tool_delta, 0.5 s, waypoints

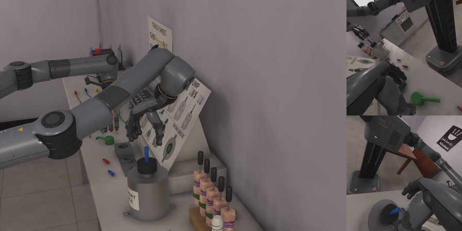R -96 542 1222, 0 100 0, -88 0 48, 68, tips 17 4 124, 27 88 125, 6 89 125, -16 89 121. L -278 696 1712, 0 100 0, -12 0 99, 62, tips 17 -7 124, 27 -86 125, 6 -86 125, -16 -86 121. Camera 1600, -1 36 93, 100 3 0

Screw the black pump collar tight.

R500500500500500501499t500500500i500500500m500500500r500500500 L501506528500500497499t500500500i500500500m500500500r500500500
